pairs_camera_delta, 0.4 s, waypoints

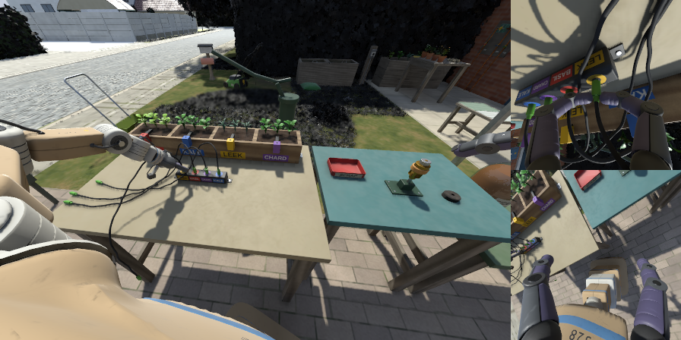R 319 19 193, -4 37 93, 76 61 -21, 126, tips 0 -74 146, 0 74 147. L -321 -11 761, 25 25 93, -84 -42 34, 9, tips 0 13 128, 0 -12 129. Base. Head 29 42. Camera 1361, 0 -74 -67

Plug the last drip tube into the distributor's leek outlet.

R: position x=-1 y=-1 z=+1 rotation rx=-0.1 ry=+0.0 rz=+0.0 | L: position x=-4 y=+15 z=+11 rotation rx=-1.3 ry=-0.3 rz=+0.4 grip=-9 thumb thumb_x=+0 thumb_y=-24 thumb_z=-15 index index_x=+0 index_y=+34 index_z=-27 | base forward=+0 left=+0 turn_left=+0.0
